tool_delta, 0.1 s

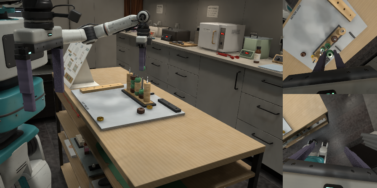R -231 219 607, 0 100 0, -18 0 -98, 128. L 13 308 1336, 0 100 0, 19 0 98, 32. Base. Camera 493, 1 32 95, 100 -3 0

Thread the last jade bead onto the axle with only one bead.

R500500500 L490461501500500516468 B500500500
